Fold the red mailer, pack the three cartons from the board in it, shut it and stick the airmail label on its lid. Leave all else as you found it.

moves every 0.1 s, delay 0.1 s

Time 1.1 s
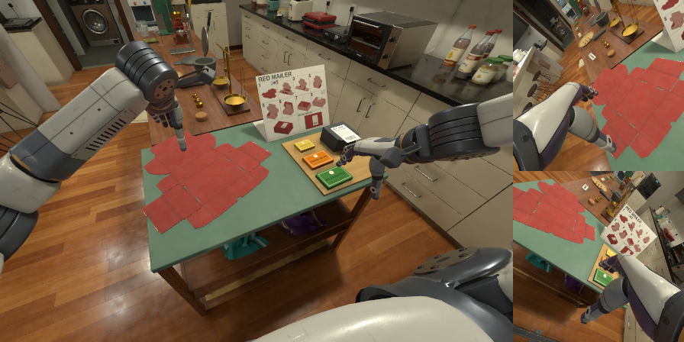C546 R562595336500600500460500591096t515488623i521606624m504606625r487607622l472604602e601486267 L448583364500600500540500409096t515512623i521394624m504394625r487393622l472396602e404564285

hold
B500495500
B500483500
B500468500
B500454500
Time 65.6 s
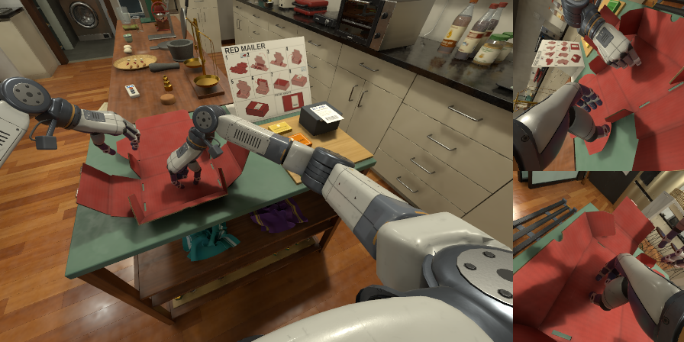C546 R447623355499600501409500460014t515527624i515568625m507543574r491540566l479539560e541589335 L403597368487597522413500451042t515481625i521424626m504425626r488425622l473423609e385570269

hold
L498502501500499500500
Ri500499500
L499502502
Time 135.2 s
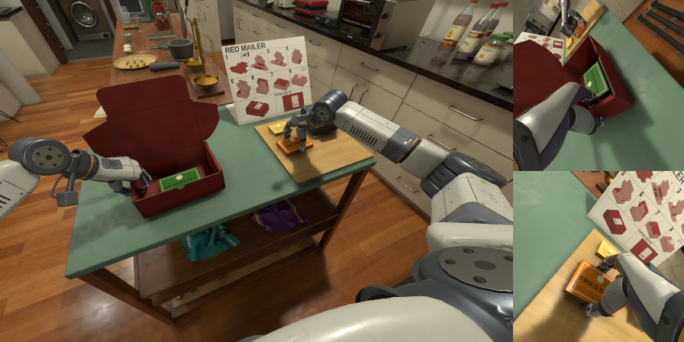C546 R535620401500600500454500589073t515503624i524590625m506590625r490540566l478539559e602580319 L416616341488599512417497445005t514461623i523442625m506440625r490457556l478458551e374578248

R500498500t501516500i499493500m500493499l501500497
R500486500t501516500i499491501m500491500r500500497
R500473501r500500497l501500498
R500466501i500492500r500500497l500500498
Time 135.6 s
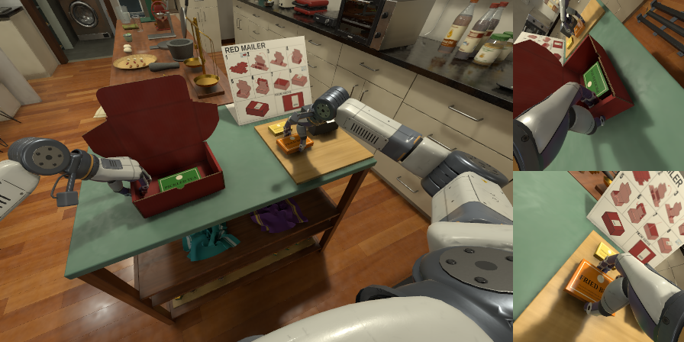C546 R535616401500600500454500589070t515505624i523590626m506590625r490540562l479539556e602579319 L416616341488599511417496445005t514461623i523442625m506440625r490457556l478458551e374578248

R500467500r500500497l500500498
R500478500
Rr500501497l500501498
hold
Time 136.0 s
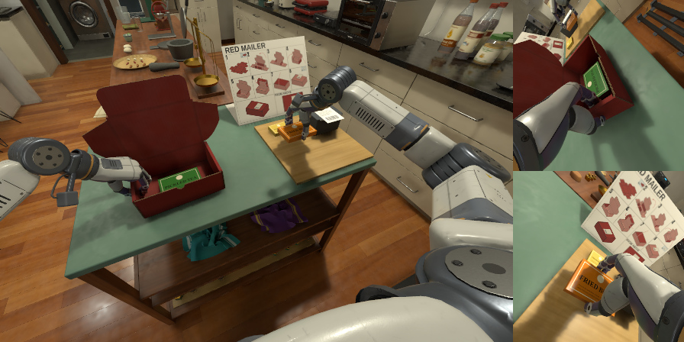C546 R535605401500600500454500589070t516505624i524589625m506589625r490540559l479539554e602576321 L416616341488599512417497445005t514461623i523442625m506440625r490457556l478458551e374578249

hold
Rr499501499l500501499
R497500499
R485497493
R470493486r500502499l500501499
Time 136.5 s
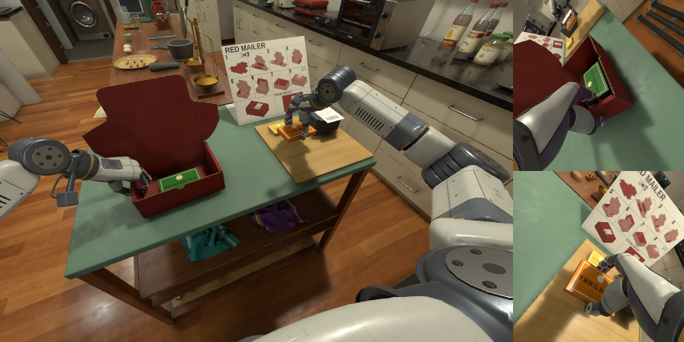C546 R534605400500600500454500589070t516505624i524589625m506589625r490542557l478541552e602576321 L416616341488599511417496445005t514461623i523442625m506440625r490457556l478458551e374578248

R458490479
R452488476
R449487474
R449488474
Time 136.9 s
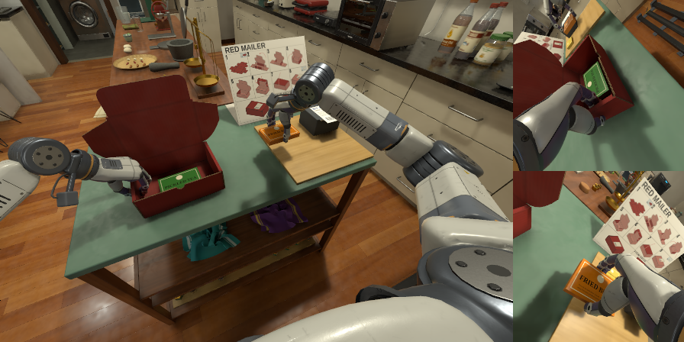C546 R516600391500600501454499589070t516505624i524589625m507589625r490543556l478542551e595578326 L416616341488599511417496445005t514461623i523442625m506440625r490457556l478458551e374578248

R449488474e465501518
R448489474e461499518
R449491475
R448494475499500500500
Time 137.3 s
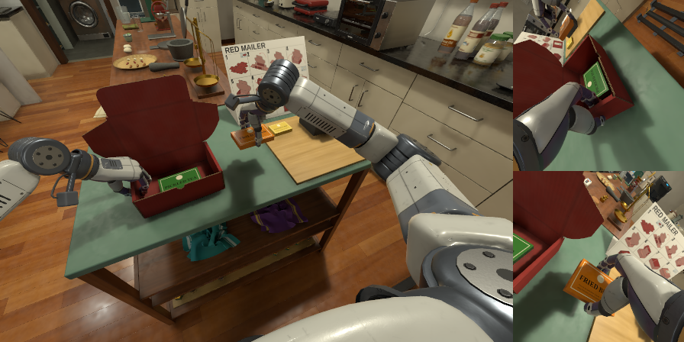C546 R494595380500600500454500589070t516505624i524589625m507589625r490543556l478542551e580579333 L416616341488599511417496445005t514461623i523442625m506440625r490457556l478458551e374578249

R447497476
R445499477
R446501477
R446502477
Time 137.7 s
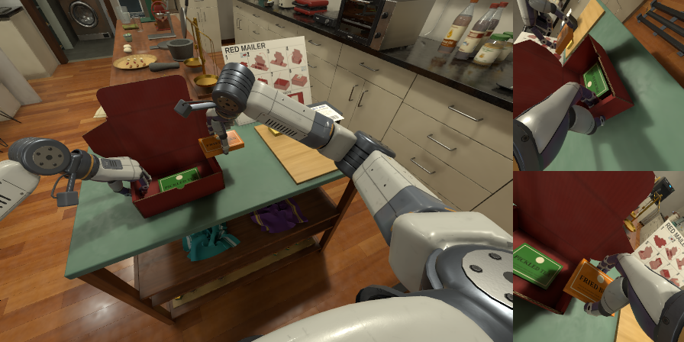C546 R471594369500600500454500589070t516505624i524589625m507589625r490543556l478542551e560580338 L416616341488599511417496445005t514461623i523442625m506440625r490457556l478458551e374578249

R447502477e452496501
R450502479
R458505482
R466510485
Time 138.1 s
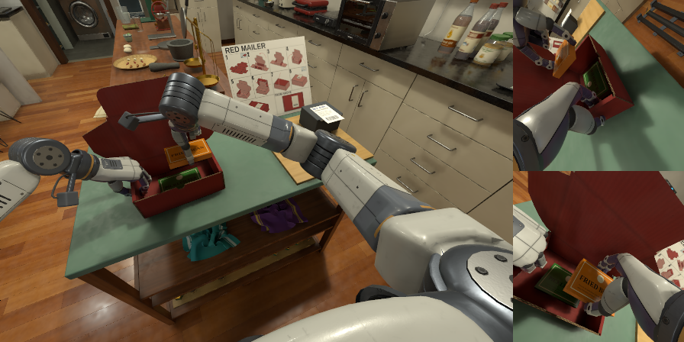C546 R449595360500600499454501589070t516505624i524589625m507589625r490543556l478542551e540579338 L416616341488599511417496445005t514461623i523442625m506440625r490457556l478458551e374578249

R478520491
R488530496
R496536499
R499538500
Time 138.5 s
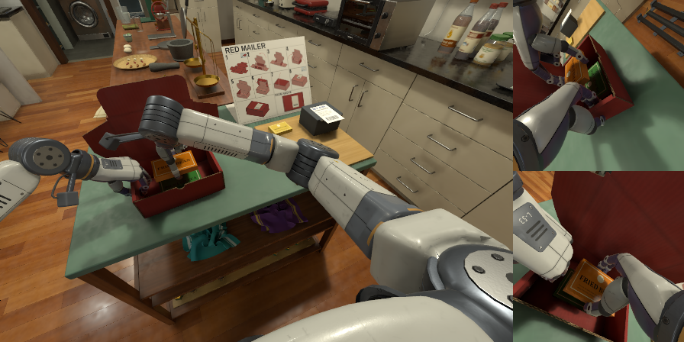C546 R441605356500600500454501589070t516505624i524589625m507589625r490543556l478542551e531583336 L416616341488599511417497445005t514461623i523442625m506440625r490457556l478458551e374578249

R500533500e507513496
R500526500
R500513501
hold
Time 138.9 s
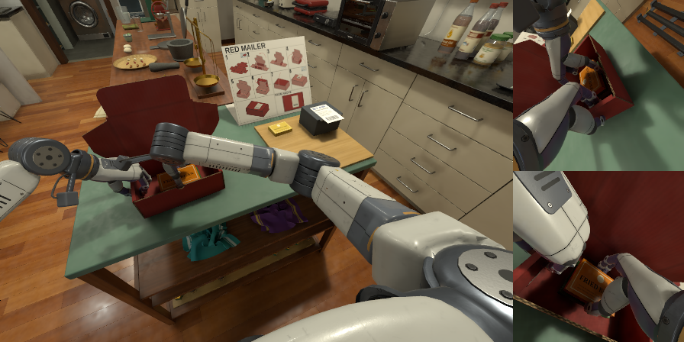C546 R441618356500600500454500589070t516505624i524589625m507589625r490543556l478542551e533589334 L416616341488599512417497445005t514461623i523442625m506440625r490457556l478458551e374578248

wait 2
Rt500508500i500496500m500496499
Rt501500500i500499500m500499500
Rt500498500i500502500m500502500
Rt500496500i500504500m500504500
Rt499494500i500508500m500508500r500499502l500499501
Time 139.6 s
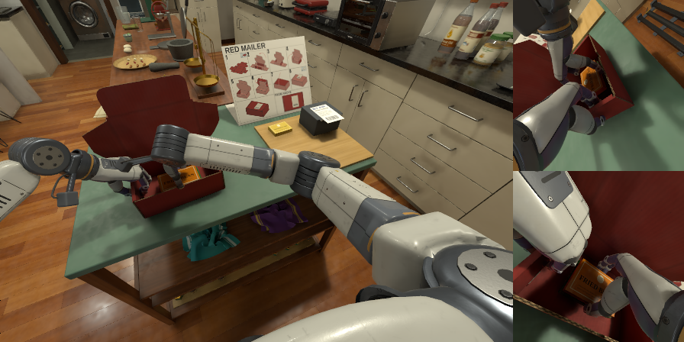C546 R441618356500600500454500589073t516502624i524590625m507590625r490543556l478542551e533589333 L416616341488599512417497445005t514461623i523442625m506440625r490457556l478458551e374578248

Ri500506500m500506500r500497504l501498505
R500500500i500502500m500503500r500499505l500499503
Rr500499503l501499505
Rr500500502l501499504
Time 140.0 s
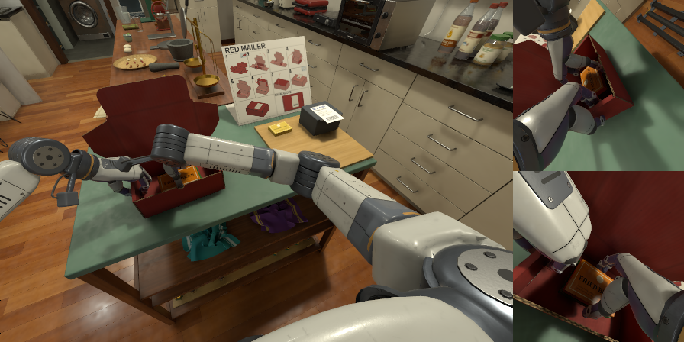C546 R441618356500600500454500589086t515497624i524597625m507597625r490541560l478540554e534589333 L416616341488599512417497445005t514461623i523442625m506440625r490457556l478458551e374578248

R500499501r500500502
R500490501r500500502l500500502
R500475500r500500502
R502463500r500500502l500500501
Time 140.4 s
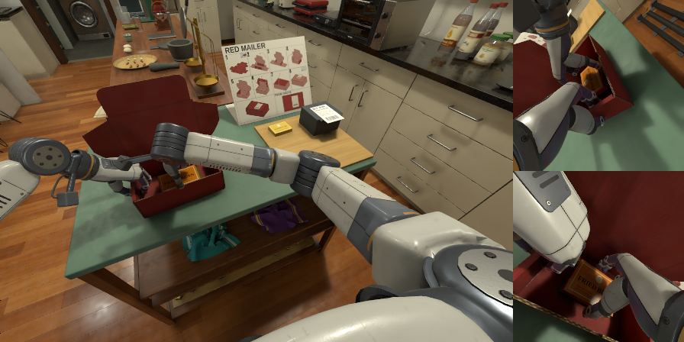C546 R441616356500600500455500589086t515496624i524597625m507597625r490541563l479540558e533588334 L416616341488599512417497445005t514461623i523442625m506440625r490457556l478458551e374578248

R505456502r500500502
R514461505
R526472510r500499501
R538484516e533492508
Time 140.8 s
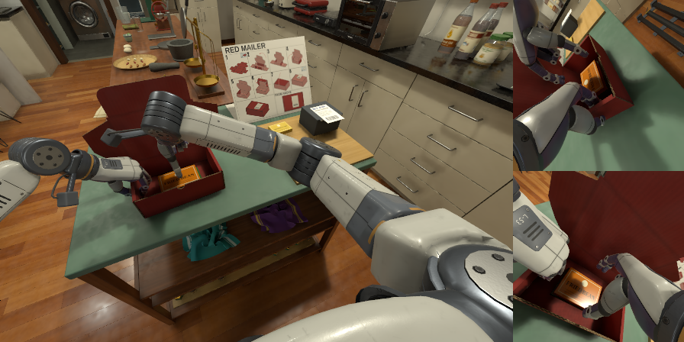C546 R444599357500600500454500589086t515496624i524597625m507597625r490541565l478540559e533581337 L416616341488599512417497445005t514461623i523442625m506440625r490457556l478458551e374578249

R546494520
R550498521500500500500
R553501522
R552501525
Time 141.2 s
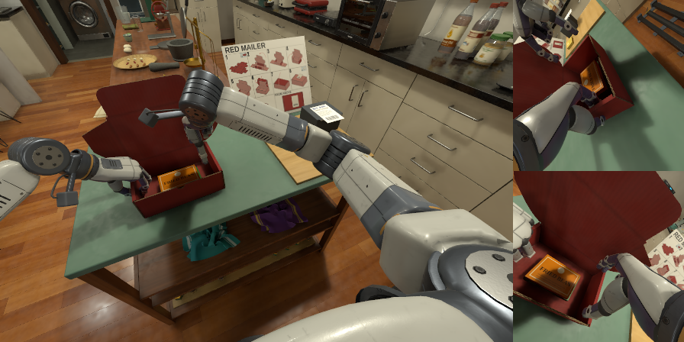C546 R462595364500600500455500589086t515496624i524597625m507597625r490540566l478540559e550580339 L416616341488599512417497445005t514461623i523442625m506440625r490457556l478458551e374578248

R552501530
R548500535e542495493
R543501540e533492494
R539501544e525492495
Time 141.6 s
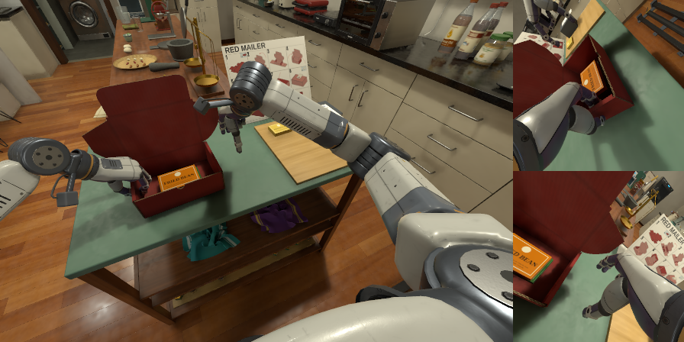C546 R484595377500600500454500589086t515496624i524597625m507597625r490540566l478540559e570580336 L416616341488599512417497445005t514461623i523442625m506440625r490457556l478458551e374578248

R537501547500501500500
R536501548
R536501547
R536501547
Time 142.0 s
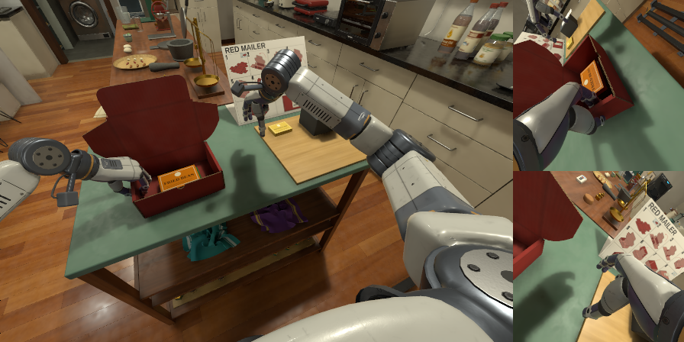C546 R501595396500600499455500589086t515496624i524597625m507597625r490540566l478540559e578577335 L416616341488599512417497445005t514461623i523442625m506440625r490457556l478458551e374578248

R535501546
R532502542501501500500
R528504537
R522512530
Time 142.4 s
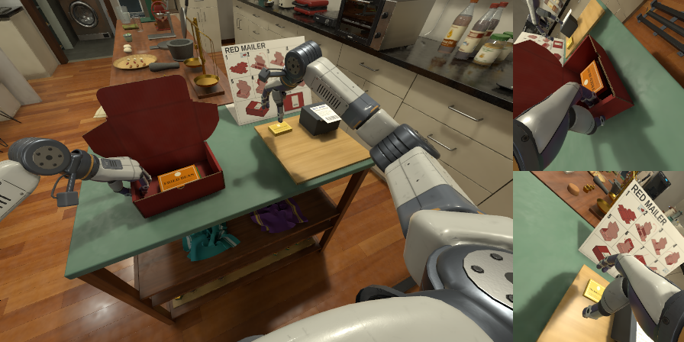C546 R516595415500600499455500590086t515496624i524597625m507597625r490540566l478540559e578574335 L416616341488599512417497445005t514461623i523442625m506440625r490457556l478458551e374578248

R516523523
R510531514
R504533506
R501525502
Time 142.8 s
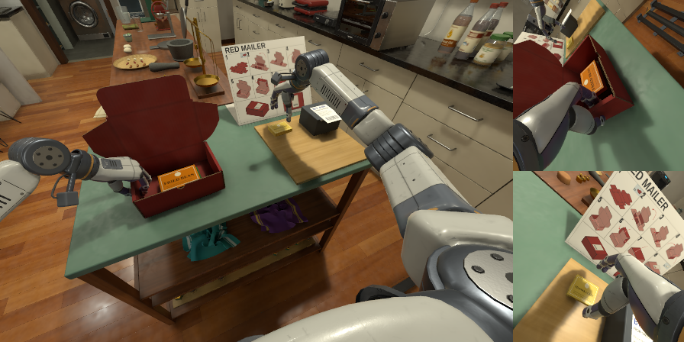C546 R523604425500600500456500590086t515496624i524597625m507597625r490540566l478540559e576575336 L416616341488599512417497445005t514461623i523442625m506440625r490457556l478458551e374578248

R499512500
R499503500
hold
hold
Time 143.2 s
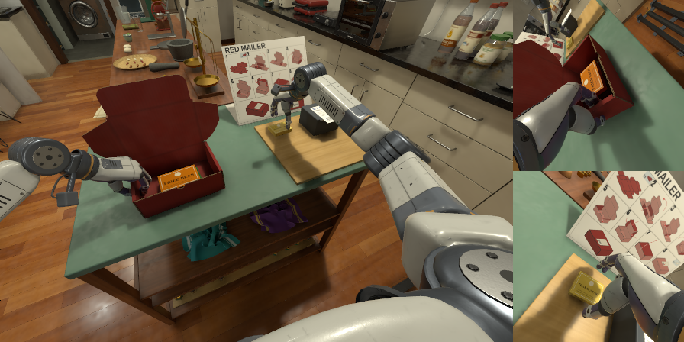C546 R524610426500600500456500590086t515496624i524597625m507597625r490540566l478540559e576578335 L416616341488599512417497445005t514461623i523442625m506440625r490457556l478458551e374578248

R499512501t500505500i500495500m500495500
R498523501e500506498
R499525501t500502500i500499500m499500500
R500519501t500505501i500497501m500498500
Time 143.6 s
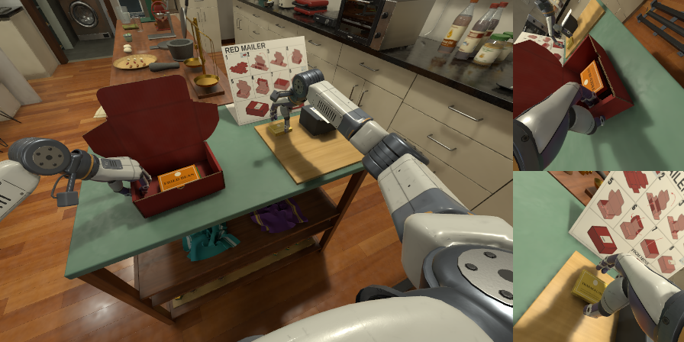C546 R523616426500600500456500590077t515501624i524592625m507593625r490540566l478540559e576579335 L416616341488599512417497445005t514461623i523442625m506440625r490457556l478458551e374578248

R500511500t500501500i500499500
Rm500498500
hold
hold
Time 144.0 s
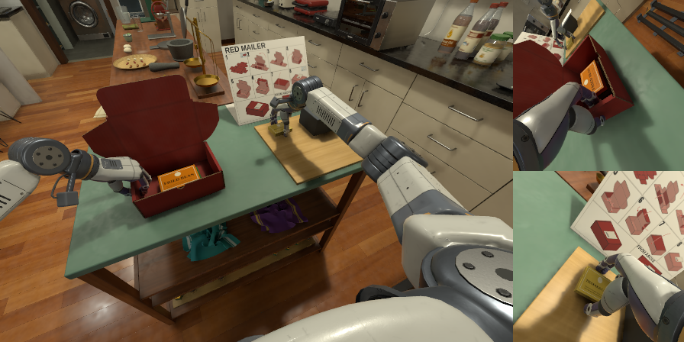C546 R523620426500600500456500590075t515502624i524592625m506592625r490540566l478540559e576581334 L416616341488599512417497445005t514461623i523442625m506440625r490457556l478458551e374578248

Rt500505500i500495500m500495500
hold
Rt500505500i500495500m500495500
Rt500504500i500495500m500495500
Rt500504500i500495500m500495500 Lt503487495i499505498m500506497
